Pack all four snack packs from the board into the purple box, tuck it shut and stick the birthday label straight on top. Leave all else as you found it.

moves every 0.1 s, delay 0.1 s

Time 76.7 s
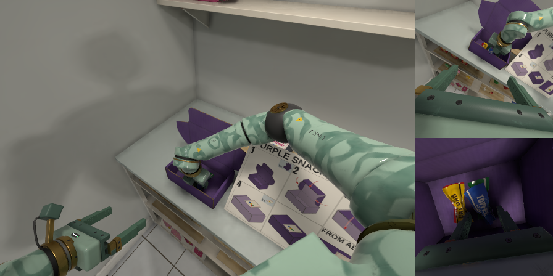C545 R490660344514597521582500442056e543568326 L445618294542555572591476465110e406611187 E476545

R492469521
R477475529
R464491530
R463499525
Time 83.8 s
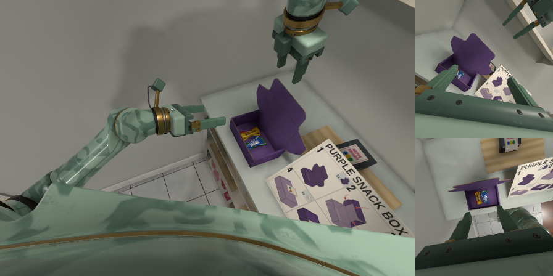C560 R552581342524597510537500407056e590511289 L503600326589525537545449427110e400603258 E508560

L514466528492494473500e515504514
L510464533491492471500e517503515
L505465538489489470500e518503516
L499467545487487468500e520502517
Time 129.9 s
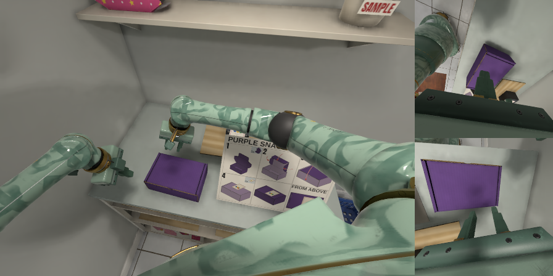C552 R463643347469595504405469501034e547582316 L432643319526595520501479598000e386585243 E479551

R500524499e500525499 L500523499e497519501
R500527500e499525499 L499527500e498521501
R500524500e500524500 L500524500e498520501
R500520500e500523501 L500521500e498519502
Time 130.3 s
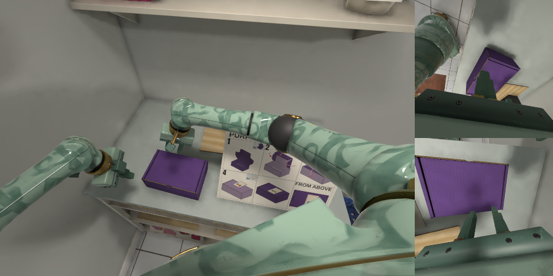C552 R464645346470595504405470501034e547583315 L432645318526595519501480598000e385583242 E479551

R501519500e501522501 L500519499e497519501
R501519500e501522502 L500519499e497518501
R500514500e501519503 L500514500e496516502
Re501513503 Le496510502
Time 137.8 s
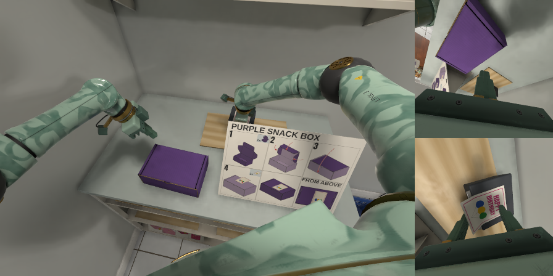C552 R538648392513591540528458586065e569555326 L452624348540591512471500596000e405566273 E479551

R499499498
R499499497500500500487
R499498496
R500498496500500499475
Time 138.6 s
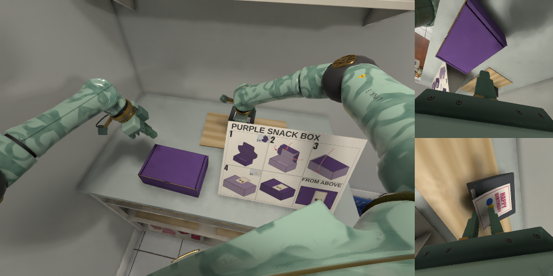C552 R538648389513591540527458586019e570554325 L452624348540591512471500596000e405566273 E479551

hold
hold
hold
R499500499500500500481
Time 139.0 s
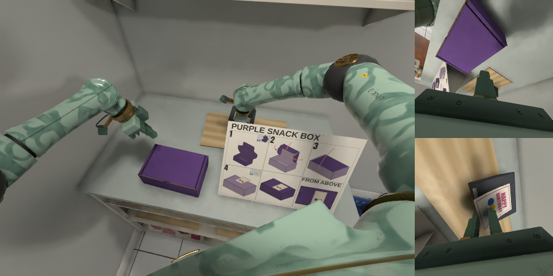C552 R537647388513591540527458586019e571554326 L452624348540591512471500596000e405566273 E479551

hold
hold
hold
R501496501
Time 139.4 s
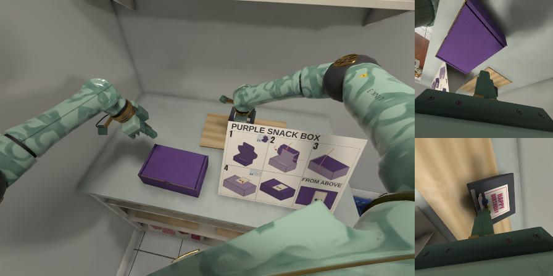C552 R537648388513591540527458586000e571554325 L452624348540591512471500596000e405566273 E479551

R502491505
R503487509
R504485511
R504482512
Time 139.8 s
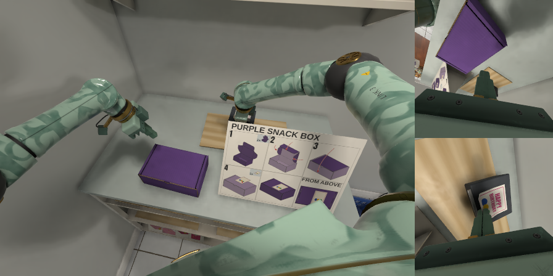C552 R538645390513591540527458586000e571553326 L452624348540591512471500596000e405566273 E479551

R504479512
R504476512
R504472512e502485501
R503466510e504481501
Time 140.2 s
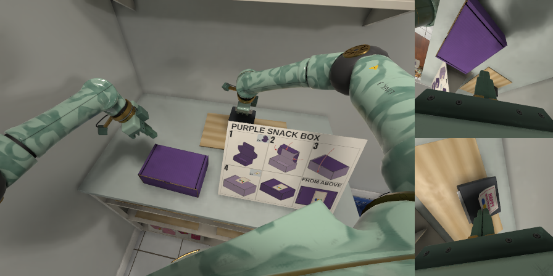C552 R540636395513591540527458586000e572549326 L452624348540591512471500596000e405566273 E479551

R501460506e508478499
R501466502e507481499
R501482500e504491499
R500496499
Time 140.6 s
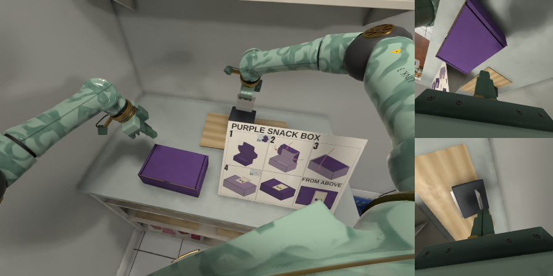C552 R540621399513591540527458586000e575541326 L452624348540591512471500596000e405566273 E479551

hold
hold
hold
R481499488501499500500
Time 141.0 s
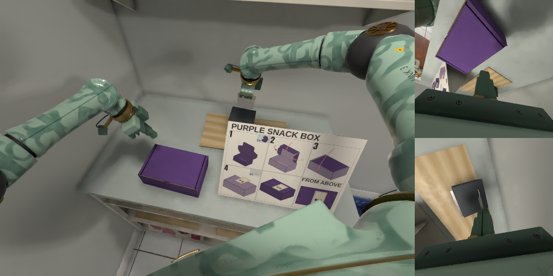C552 R540621398513591540527458586000e575541326 L452625348540591512471500596000e405566273 E479551

R462498477502499499500
R453497472503499499500
R454498473503500499500e476493505
R455499472502499499500e472493505
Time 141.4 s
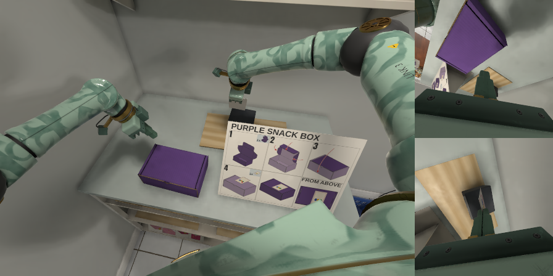C552 R528620391513589543526455586000e571539327 L452624348540591512471500596000e405566273 E479551

R454499472502499500500
R454499472503499500500
R454498472503499499500
R454499470502499499500
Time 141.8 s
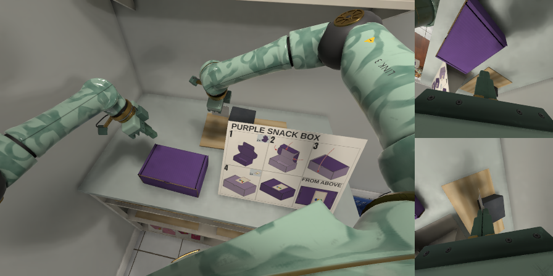C552 R508620380514587546525452584000e559537329 L452624348540591512471500596000e405566273 E479551

R456499469502500499500
R458501467503500499500e461498496
R460502464504499499500e461498494
R465503462506499499500e462499492
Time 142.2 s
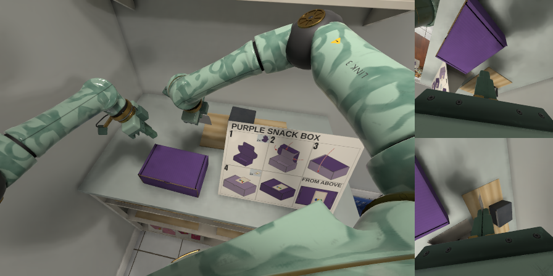C552 R489619367515585550524448582000e542536328 L452624348540591512471500596000e405566273 E479551

R469503459508499498500e460500489
R475506455509499497500e458502486
R481508452509499497500e458502483
R486510451509500497500e461509482
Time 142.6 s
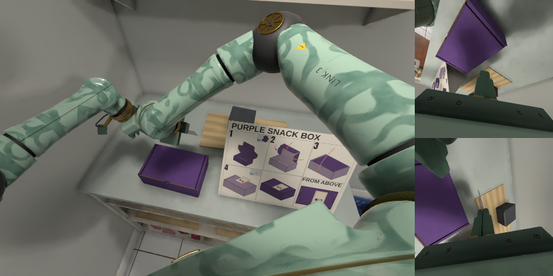C552 R476621350516579559521439576000e525536324 L452624348540591512471500596000e405566273 E479551

R488508454509500498500e469520484
R493505471506500499500e484518491
hold
R500500499
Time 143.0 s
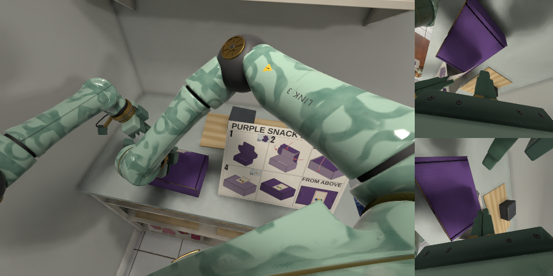C552 R471625333518571568518429568000e513542318 L452624348540591512471500596000e405566273 E479551

hold
R500502501 L501500500
R502513505 L504503500
R503523508e506524501 L508506500
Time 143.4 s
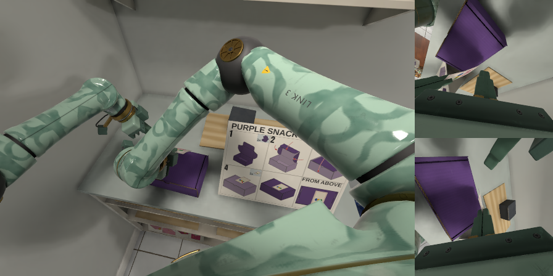C552 R470625332519571568518429568000e513543318 L452624348540591512471500596000e405566273 E479551

R502523504e506530500 L509508501
R500518496500500500500e503523498 L509509501
R498514490e496516495 L509509500501500500500
R496512488e498516495 L508507501
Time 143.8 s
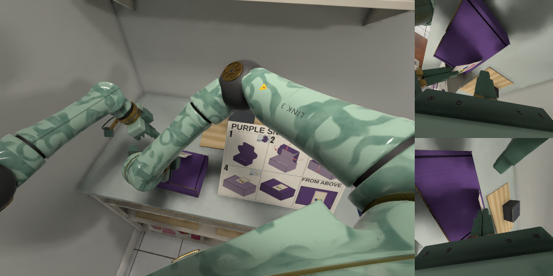C552 R471634334519571568518429568000e514553317 L455628348540591511471501596000e408568274 E479551

R496513488e501521495 L508508501
R498514489 L509508501
R498515489 L510508501
R498515490e499518493 L509508501
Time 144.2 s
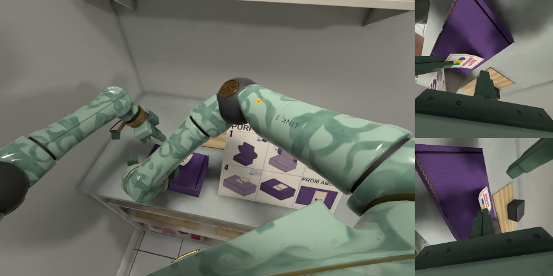C552 R469640329519571568518429568000e513560315 L459631349541591512471500596000e411570275 E479551

R498516491e503523493 L509508500
R499515493e502520493 L508508501
R499510496 L506505501
hold
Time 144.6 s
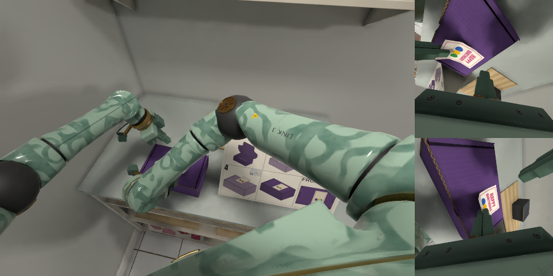C552 R469647326519571568518429568000e513568312 L463635349540591512471500596000e415571276 E479551

hold
R500499499
hold
hold
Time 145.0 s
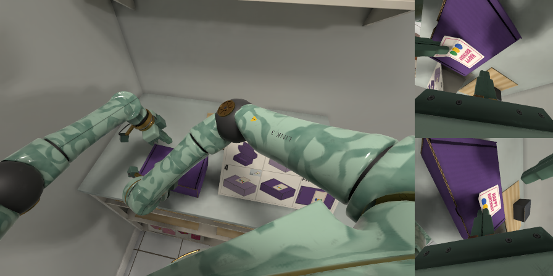C552 R468648325519571568518429568000e513569312 L463635349540591512471500596000e415571276 E479551

hold
L513513494
L526527489
L531533488
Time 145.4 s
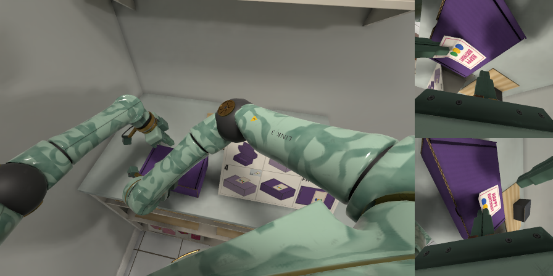C552 R468648325519571568518429568000e513569312 L467639348540591512472500596000e416572275 E479551

L527530489
L516522493
L506515497
L501511499
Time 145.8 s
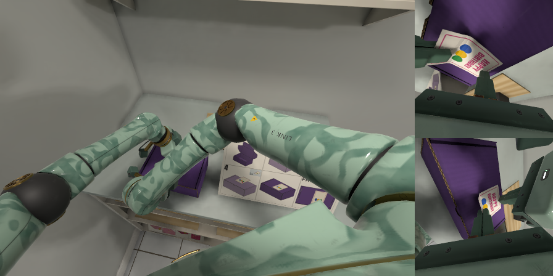C552 R468648325519571568518429568000e513569312 L476650344540591512472500596000e424579274 E479551

R500499500500500500514 L500509499
R500499500 L500510499
R500498499
R498498492
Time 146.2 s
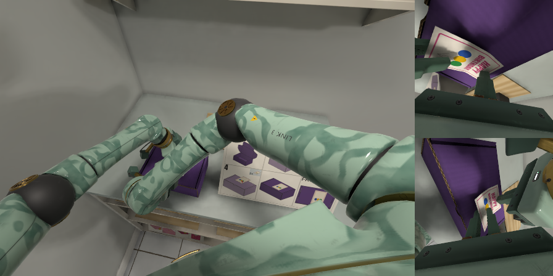C552 R468647326519571568518429568014e513569312 L476652345541590513471499596000e425580275 E479551

R496498484e495506494 L500509499499500500500
R495498478e495507492 L500509498
R500496476499500500514
R515487476496500501500
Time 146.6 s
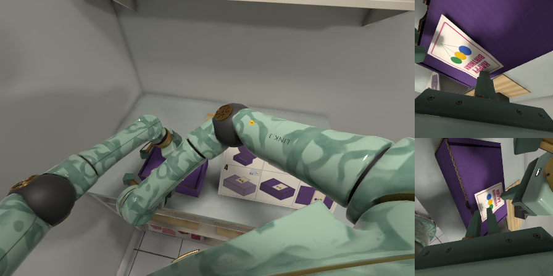C552 R467647318519571568518429568014e512571310 L476652345541590513471499596000e425580275 E479551

R531479477494500502526
R540474479493500502500
R539476482493501501500 L500508497
R525484489495501500500 L499500494
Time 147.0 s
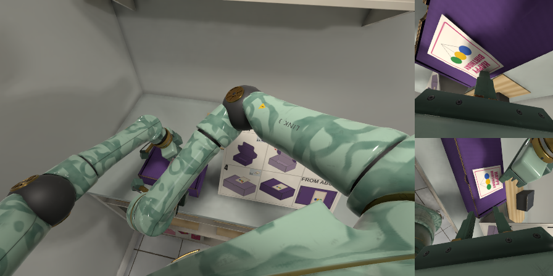C552 R479638308516577562520436574040e517564316 L476652345541590513471499596000e425580274 E479551

R510494497 L498494489
L497495486
L496500485e482500494
L498508490
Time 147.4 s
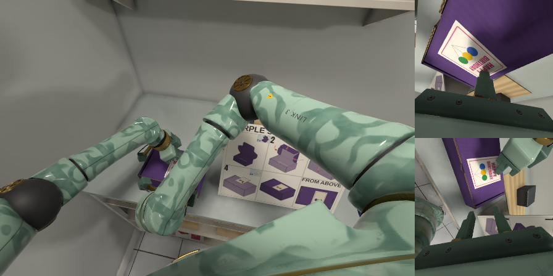C552 R484635306516579559520438576040e520560319 L475651340541590513471500596000e420580272 E479551

L499509496
L499500495
L498493490
L497494487
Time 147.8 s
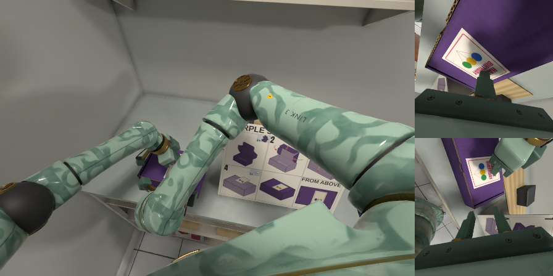C552 R484635306516579559520438576040e520560319 L474651337541590513471500596000e416581271 E479551

L496501486
L498509490
L500510496
L500499496
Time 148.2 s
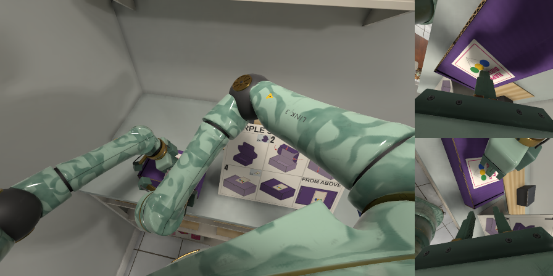C552 R484635306517579559520438576040e520560319 L473652334541590513471499596000e411582268 E479551

L498492491
L497493488
L497501486
L498509490
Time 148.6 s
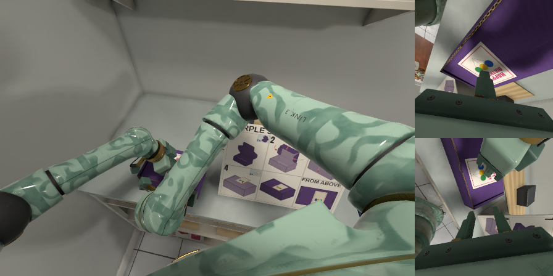C552 R484635306517579559520438576040e520560319 L472650330541591513471500596000e408581266 E479551

L499510496
L499499496
L498491492
L498492489
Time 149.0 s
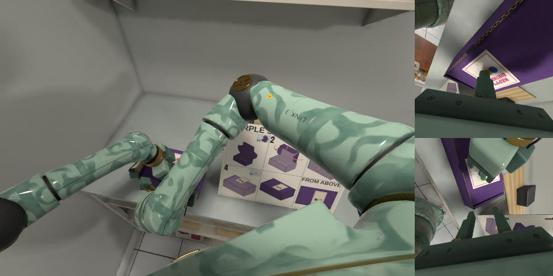C552 R484635306517579559520438576040e520560319 L471651327541590513471500596000e406582265 E479551

L497500487
L498509491
L499509496
L498489500
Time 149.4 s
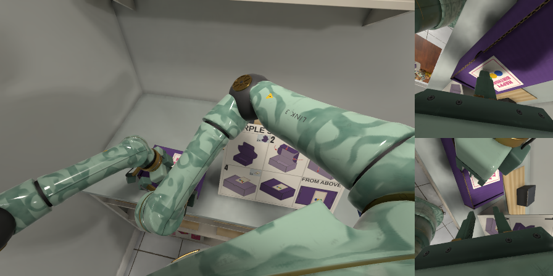C552 R484635306517579559520438576040e520560319 L470652323541590513471500596000e402583262 E479551

L494467503500500500514
L484459509
L475461513500500500527
L470465515
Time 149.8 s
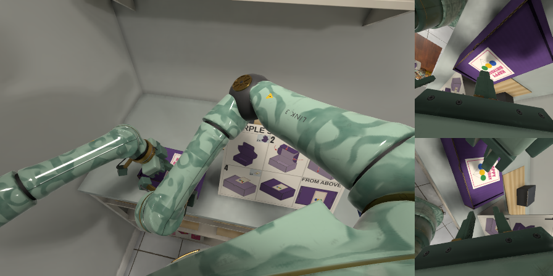C552 R484635306517579559520438576040e520560319 L465640325541590513471499596000e398578263 E479551

L467466517500501500540
L467468517
L470470516
L481481509
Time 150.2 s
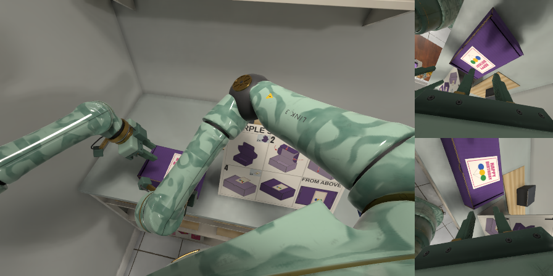C552 R484635306517579559520438576040e520560319 L452626332541590513472499596040e392569263 E479551

L493492503
hold
hold
hold
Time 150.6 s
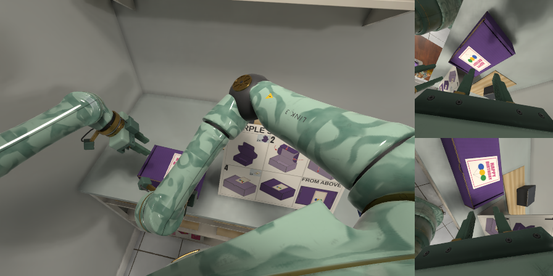C552 R484635306517579559520438576040e520560319 L448623334541590512472499596040e391566263 E479551

hold
hold
hold
hold
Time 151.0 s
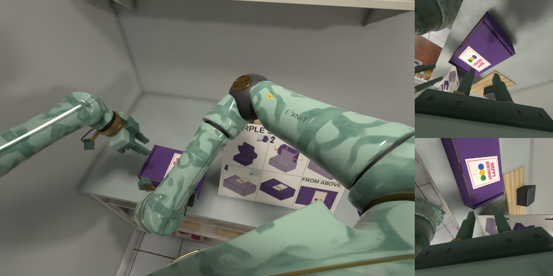C552 R484635306517579559520438576040e520560319 L448623334541590512472499596040e391566263 E479551

hold
hold
hold
hold
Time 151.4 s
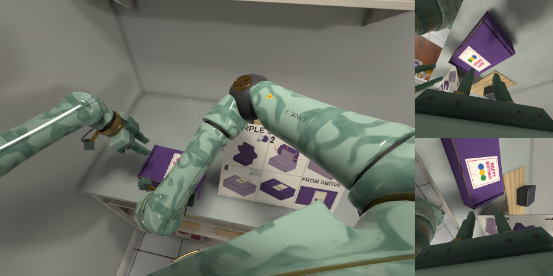C552 R484635306517579559520438576040e520560319 L448623334541590512472499596040e391566263 E479551

done
